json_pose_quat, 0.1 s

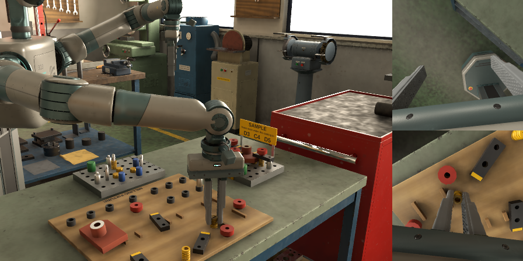R 716 -524 35, 0 0 -100, -99 -16 0, 16. L 556 259 273, 0 0 -100, 0 -100 0, 128. Base. Camera 684 -1390 540, -2 95 -31, 100 2 1
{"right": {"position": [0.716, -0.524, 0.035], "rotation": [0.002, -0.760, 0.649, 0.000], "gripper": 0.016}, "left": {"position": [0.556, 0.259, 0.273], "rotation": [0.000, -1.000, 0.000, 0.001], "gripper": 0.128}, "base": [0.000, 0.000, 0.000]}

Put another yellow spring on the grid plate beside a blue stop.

{"right": {"gripper": 0.009}}
